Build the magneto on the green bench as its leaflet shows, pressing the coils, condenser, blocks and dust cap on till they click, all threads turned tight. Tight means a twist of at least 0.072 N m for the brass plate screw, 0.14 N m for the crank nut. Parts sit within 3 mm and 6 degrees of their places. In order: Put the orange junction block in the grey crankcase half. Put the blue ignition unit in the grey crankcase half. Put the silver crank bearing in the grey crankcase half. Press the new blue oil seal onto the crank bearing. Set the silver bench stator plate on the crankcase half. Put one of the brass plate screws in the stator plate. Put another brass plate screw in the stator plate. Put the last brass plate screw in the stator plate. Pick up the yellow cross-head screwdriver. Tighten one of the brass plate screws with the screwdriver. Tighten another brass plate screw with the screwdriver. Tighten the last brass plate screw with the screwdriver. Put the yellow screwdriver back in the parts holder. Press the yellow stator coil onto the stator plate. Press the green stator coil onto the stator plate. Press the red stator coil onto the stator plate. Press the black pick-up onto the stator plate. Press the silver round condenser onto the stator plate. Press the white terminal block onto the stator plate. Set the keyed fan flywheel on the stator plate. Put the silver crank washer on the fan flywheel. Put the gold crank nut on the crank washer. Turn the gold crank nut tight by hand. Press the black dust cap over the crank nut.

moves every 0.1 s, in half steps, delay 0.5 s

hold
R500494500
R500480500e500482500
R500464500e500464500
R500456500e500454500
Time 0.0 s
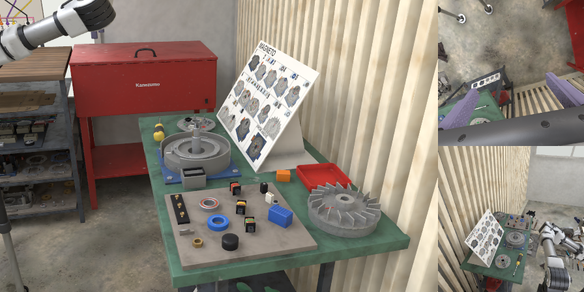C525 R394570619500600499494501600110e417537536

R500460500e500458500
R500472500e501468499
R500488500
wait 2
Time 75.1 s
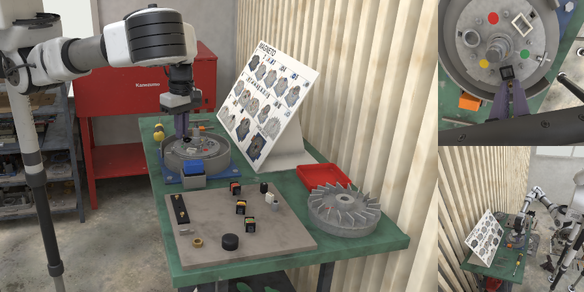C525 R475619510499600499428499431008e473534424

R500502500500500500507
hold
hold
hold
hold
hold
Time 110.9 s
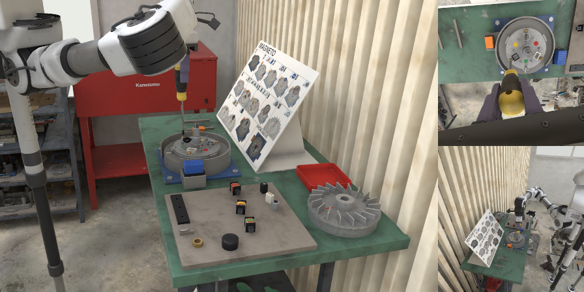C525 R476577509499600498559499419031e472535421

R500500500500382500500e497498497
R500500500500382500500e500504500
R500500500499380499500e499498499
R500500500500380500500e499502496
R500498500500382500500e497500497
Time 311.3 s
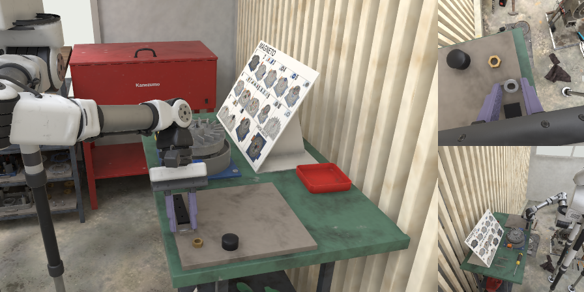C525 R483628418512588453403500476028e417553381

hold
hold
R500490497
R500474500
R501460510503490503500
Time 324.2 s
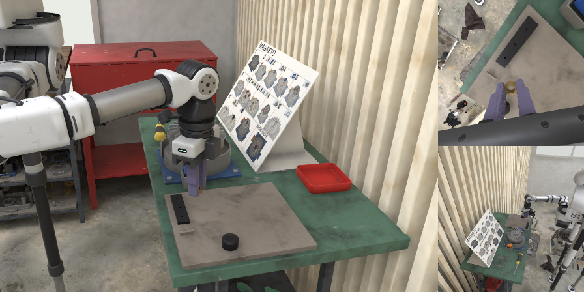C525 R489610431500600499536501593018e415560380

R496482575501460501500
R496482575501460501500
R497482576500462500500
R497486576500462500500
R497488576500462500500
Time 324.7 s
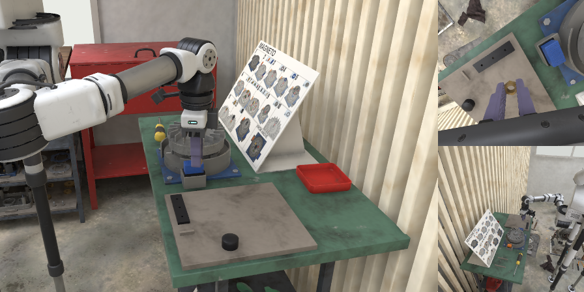C525 R488604450500600499502501600018e428556384

R497488576503462500500
R497488576501462499500
R497490576500460500500
R497494576500460500500
R497500576500462500500
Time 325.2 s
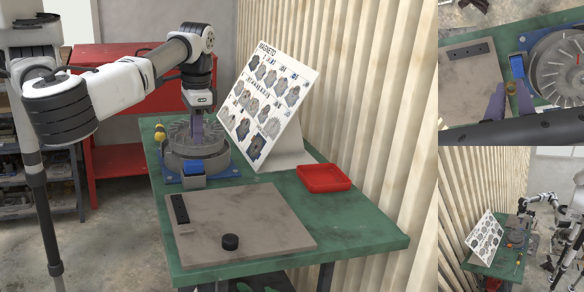C525 R487600470500600499467501594018e445553392

R497504571500466500500
R498510554500472500500
R500514535501480501500
R499510517
hold
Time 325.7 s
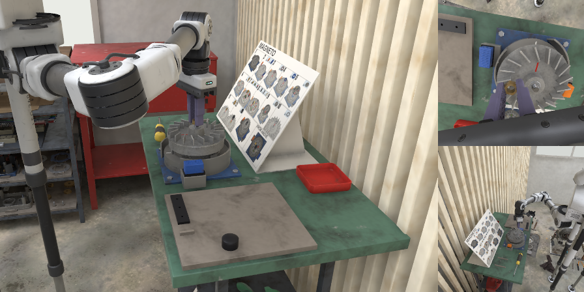C525 R486598490500600499436501577018e462551404

R500500500501500499500
hold
R500502500
R501508499
R503512500
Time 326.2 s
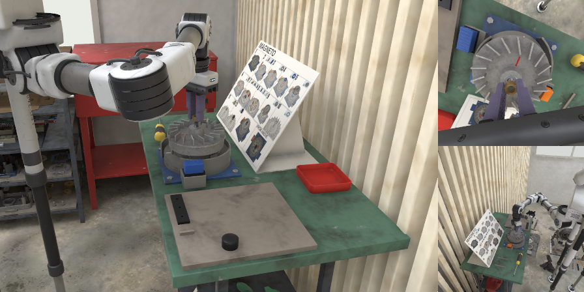C525 R485600499499600499425500567018e468552411

R503512500
R500508500
R500506500
R500508500
R500506500
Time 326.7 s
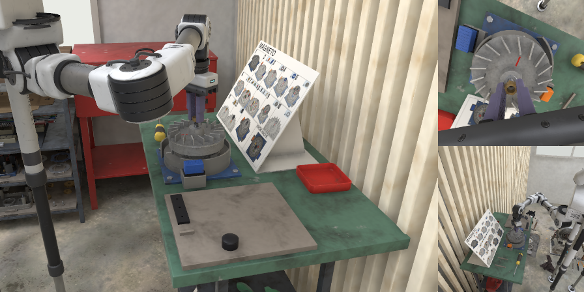C525 R486601498500600500425500567018e468553410

R500504500
hold
hold
R500504500500548500500
R500504500500598500500e500492503
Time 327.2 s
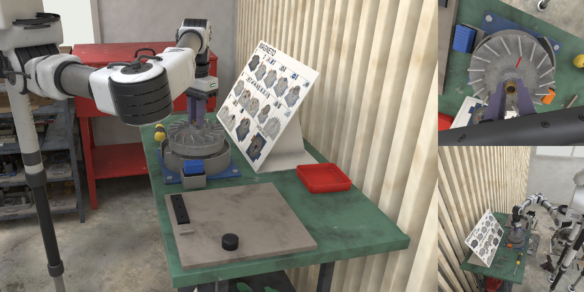C525 R486603499500600500425500566018e468554410

R501504501500620500500
R501504501500622500500
R501504501500622500500
R501504501500622500500
R501504501500622500500
R501504501500622500500
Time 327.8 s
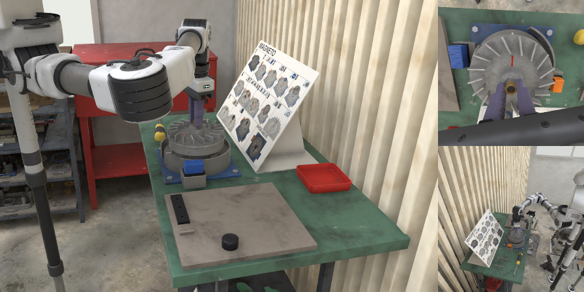C525 R486603499500600500471500596018e468552411

R501504501500622500500
R503504500500622500500
R503504500500624500500
R503504500500624500500
R503504500501622499500
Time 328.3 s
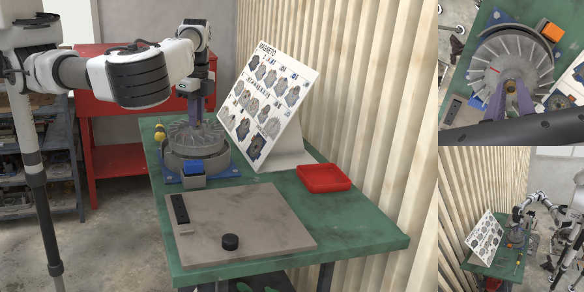C525 R486603499500600499571501571018e467546411

R503504500501622499500
R503504500500622500500
R503504500500622500500
R503504500501622499500e493474504
R501504499501622499500
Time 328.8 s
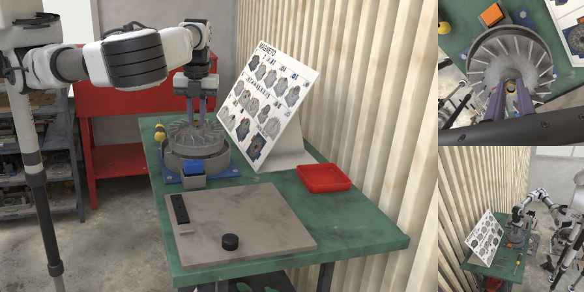C525 R486604499500600499595500470018e466538412

R501504499501622499500e497502497
R501504499500624500500e500506497
R500504500500624500500e500496503
R500504500501622499500e500504500
R500504500501622499500e499502499
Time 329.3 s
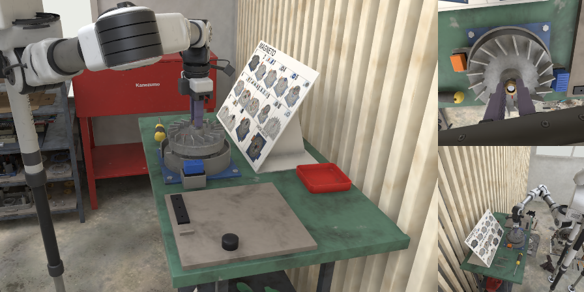C525 R486604499500600499517499402018e464530413

R500504500500614500500
R500504500500574500500
R501504501500530500500
hold
hold
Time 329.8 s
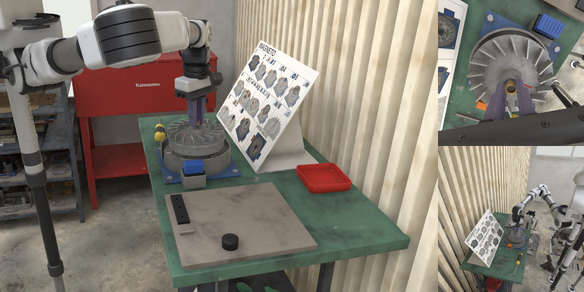C525 R486604498500600499421499439018e464531412

R501504501500500500510
R501504501500500500508
hold
hold
R500498500501492499500
R500498500501452499500
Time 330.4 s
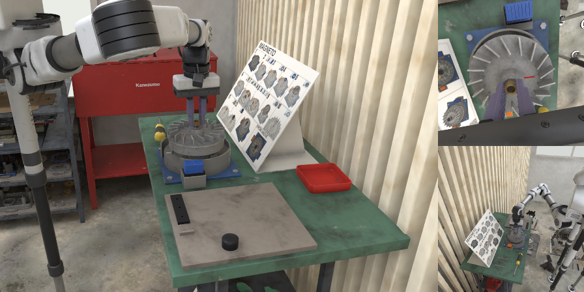C525 R486604498500600499405499468018e463528413

R500500500500408500500
R500500500499384501500e512538495
R500500500500380500500
R500500500500378500500
R499500499499378499500
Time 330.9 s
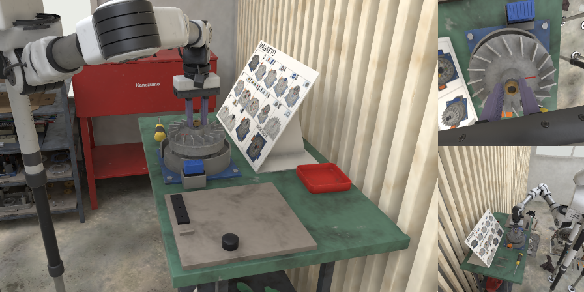C525 R486604499500600500410500456026e463530413

R500500500499380499500
R500500500500380500500
R500500500500378500500e506534497
R500500500500378500500
R499500501500380500500
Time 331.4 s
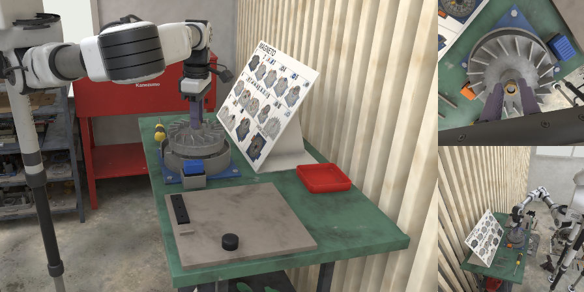C525 R486604499500600499496499400026e465538411

R500500500500380500500
R500500500500378500500
R500500500500378500500
R500500500500380500500
R500500500499380499500e506526503
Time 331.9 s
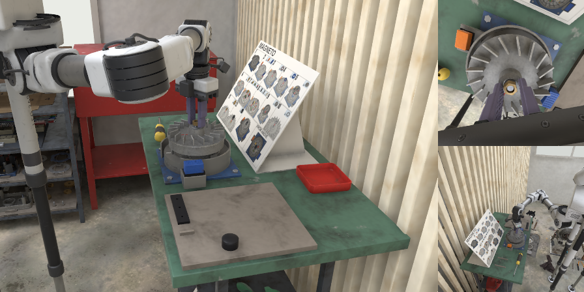C525 R486604499500600500586500450026e467546410

R500500500500380500500
R500500500500378500500
R500500500500378500500
R500500500499378499500
R500500500499380499500
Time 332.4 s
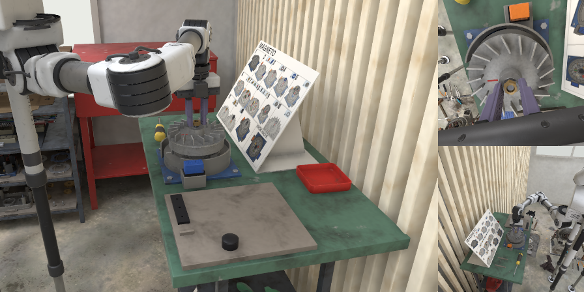C525 R486604499500600500585500553026e468552411

R500500500500380500500
R500500500499378501500e505520506
R500500500499386501500
R499500501500428500500
R500500500500472500474
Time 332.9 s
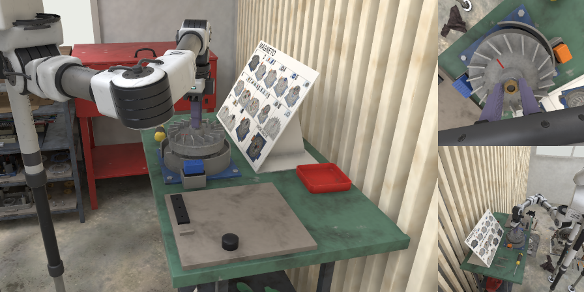C525 R486604499500600499492501600026e468556411

hold
hold
hold
hold
hold
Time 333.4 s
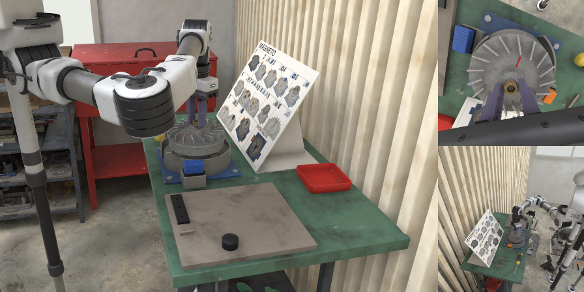C525 R486604499500600499425500566026e469559411

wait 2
R500500500500548500500e493456493
R500500500500596500500
R500500500500620500500
R500500500500622500500
R500500500500622500500
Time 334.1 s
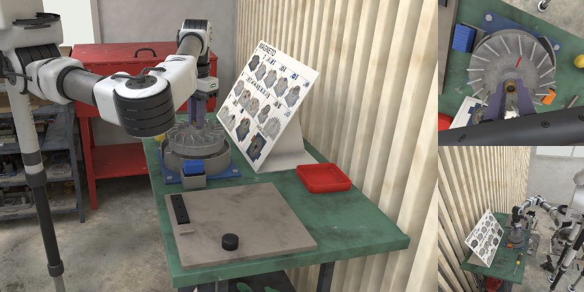C525 R486604499499600499425500566018e469559412

R500500500500620500500
R500500500500620500500
R500500500500622500500
R500500500500622500500
R501500501500620500500
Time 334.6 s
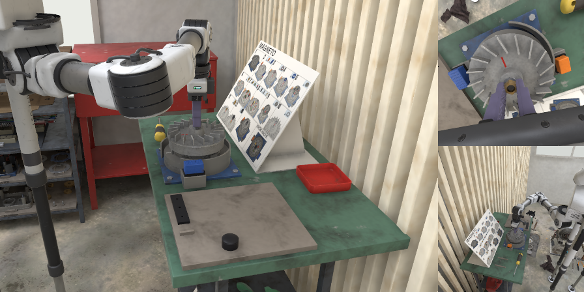C525 R486604499500600499514501599018e467550411

R501500501500620500500
R501500501500622500500
R501500501500622500500e500492503
R501500501500622500500
R501500501500620500500
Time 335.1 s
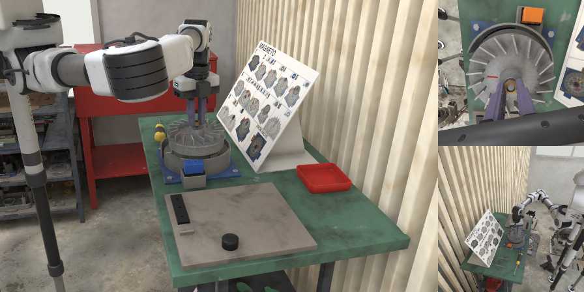C525 R486604499500600499594501534018e466543411

R501500501500620500500
R501500501500622500500
R501500501500622500500e494472505
R501500501500620500500
R503500500500620500500e496482504
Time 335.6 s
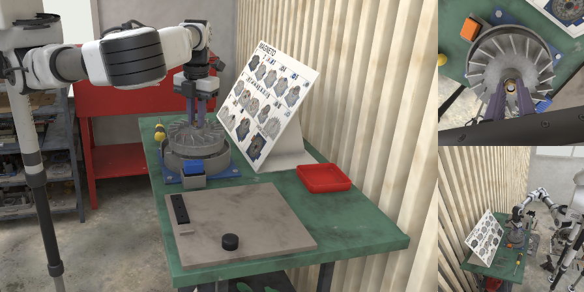C525 R486604499500600499573500432018e465537411

R503500500500622500500e500502497
R503500500500622500500e504516496
R503500500500622500500
R503500500501612499500e494480505
R503500500500572500500
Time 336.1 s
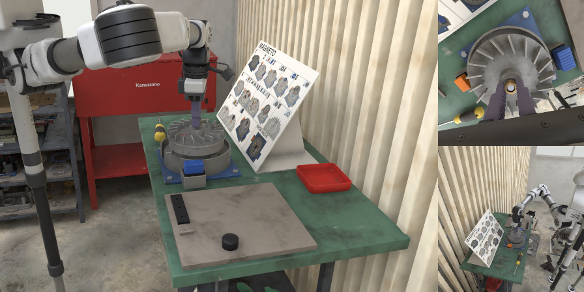C525 R486604499499600499474499404018e464530413

R503500500500528500500
hold
hold
R503500500500500500510
R503500500500500500508
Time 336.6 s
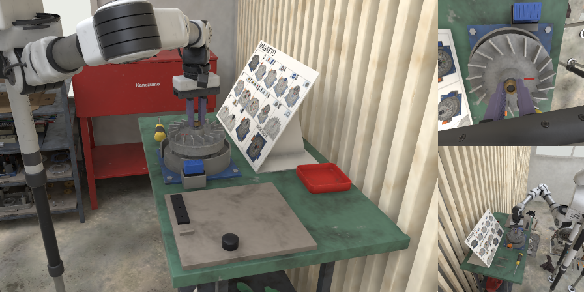C525 R486604499499600499406499466018e463529413

hold
hold
R499500501500490500500
R497500500500450500500
R500500500500408500500
R501500499500384500500
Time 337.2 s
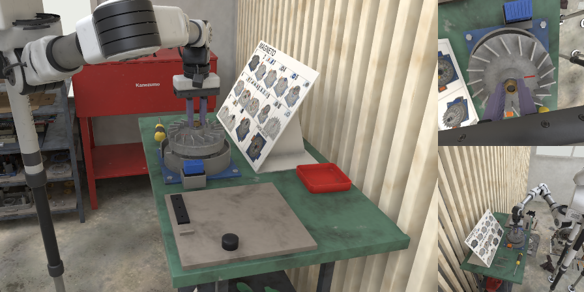C525 R486604499499600499405499469028e463528413

R500500500500380500500e509538492
R500500500500380500500
R500500500500378500500
R500500500500378500500
R500500500500378500500
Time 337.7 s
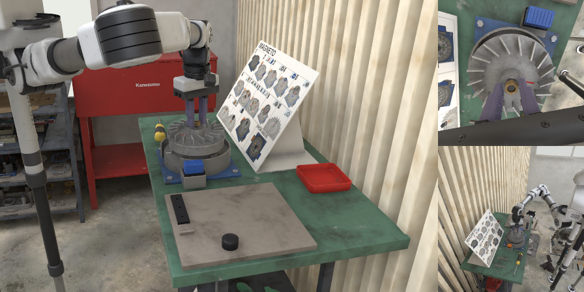C525 R486604499499600499436499424026e464533412

R500500500501380499500
R500500500501380499500e503532494
R500500500500380500500
R500500500499378499500
R500500500499378499500
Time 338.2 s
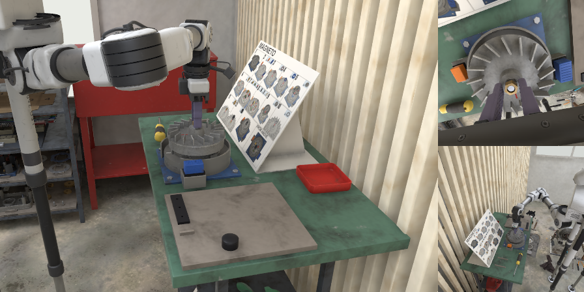C525 R486604499499600499538500408026e466541411

R499500499500380500500
R500500500499380501500e506528500
R500500500500378500500
R500502500500378500500
R500500500500380500500
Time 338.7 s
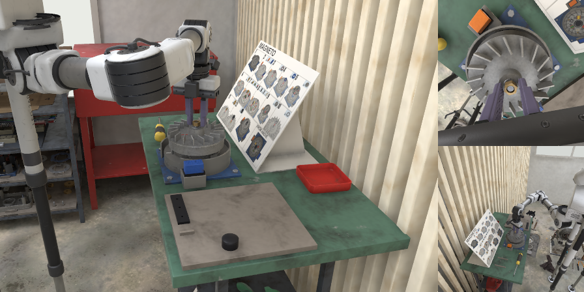C525 R486604499500600499600500491026e467548411

R500500500500380500500
R500500500500378500500
R500500500499378499500
R500500500499380499500e504520504
R500500500500380500500
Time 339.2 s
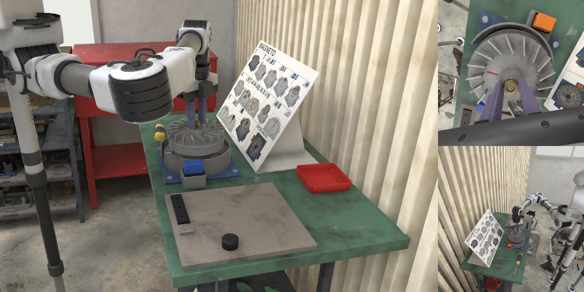C525 R486604499500600500554500584026e468554411

R500500500499386501500
R500500500500426500500
R500500500500472500474
R500500500500496500500
hold
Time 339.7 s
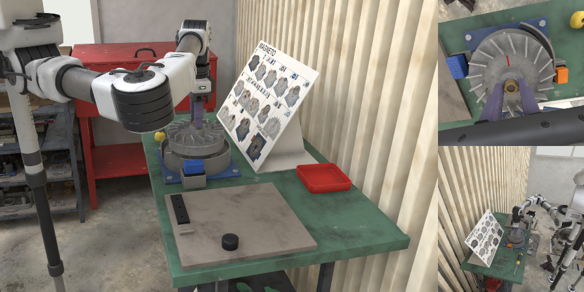C525 R486604499500600500450500587026e468558411

hold
hold
hold
hold
hold
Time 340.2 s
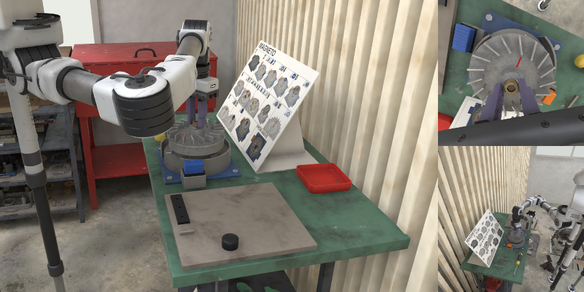C525 R486604499500600500425500566018e469559411

R500500500500548500500
R500502500500598500500
R500502500500620500500
R500502500500620500500e499490499
R500502500500620500500
R500502500500620500500
R500502500500622500500
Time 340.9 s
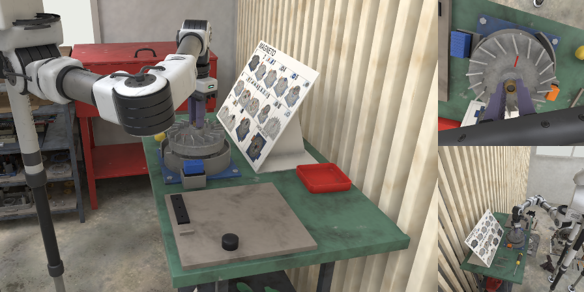C525 R486604499500600500451500587018e469558411

R500502500500622500500
R500502500500622500500
R500502500500620500500
R501502501500620500500e499488499
R501502501500622500500
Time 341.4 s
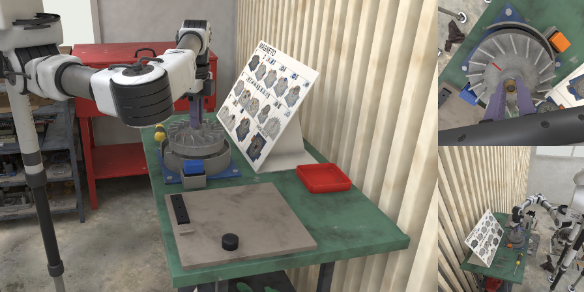C525 R486604499500600499554501584018e468553411

R501502501501622499500
R501502501501622499500
R501502501500620500500
R501502501500620500500
R501502501501622499500
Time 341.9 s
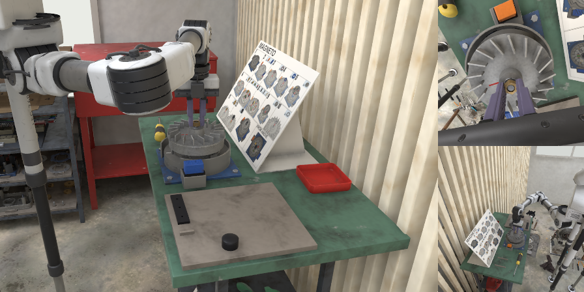C525 R486604499500600499600500491018e467549411

R501502501501622499500
R501500501500620500500
R503500500500620500500e496476504
R503500500501622499500
R503500500501622499500
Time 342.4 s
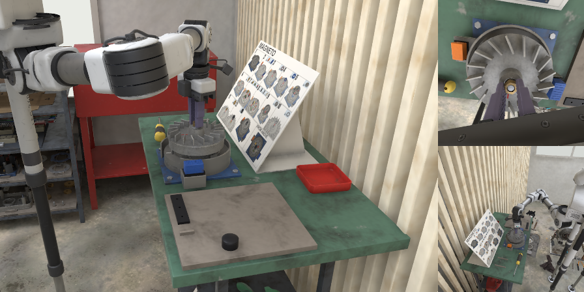C525 R486604499500600499538499407018e466542411

R503500500500622500500
R503500500500612500500
R503500500500572500500
R503500500499528499500
Re503506500
